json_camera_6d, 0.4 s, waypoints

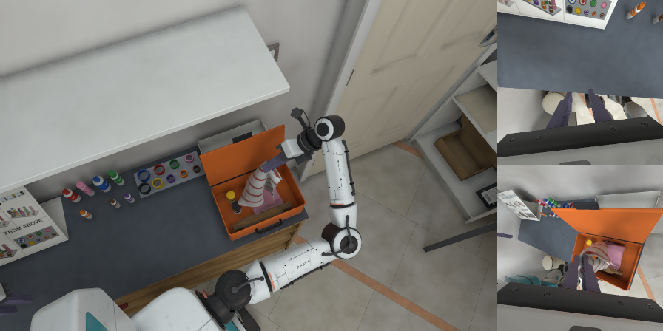R 63 7 1028, -57 40 72, 73 -16 67, 9. L -702 428 1005, 9 38 92, 79 -59 16, 40. Base. Camera 1281, -1 -40 -91
{"right": {"position": [0.063, 0.007, 1.028], "rotation": [-0.383, -0.901, 0.204, 0.729, -0.159, 0.665], "gripper": 0.009}, "left": {"position": [-0.702, 0.428, 1.005], "rotation": [-0.606, -0.713, 0.352, 0.790, -0.591, 0.163], "gripper": 0.040}, "base": [0.000, 0.000, 0.000]}

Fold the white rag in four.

{"right": {"position": [0.106, -0.013, 1.064], "rotation": [-0.381, -0.902, 0.201, 0.766, -0.187, 0.615], "gripper": 0.007}, "left": {"position": [-0.702, 0.428, 1.005], "rotation": [-0.607, -0.712, 0.353, 0.789, -0.592, 0.163], "gripper": 0.040}, "base": [0.000, 0.000, 0.000]}
